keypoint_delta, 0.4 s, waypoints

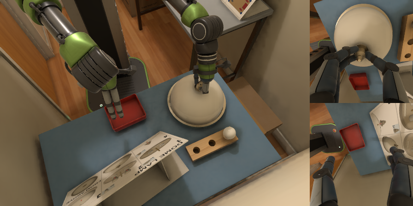R -159 597 346, 0 100 0, 20 0 -98, 126, tips 0 -75 146, 12 74 147, -12 74 147. L 138 719 448, -1 100 7, 12 7 -99, 13, tips 0 15 144, 12 -14 145, -12 -16 146. Base. Camera 868, -5 89 46, 100 5 0

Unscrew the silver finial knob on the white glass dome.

R499500500501500500501500500 L497497499497500509509500497t500501500i500499500m500499500 B500500500
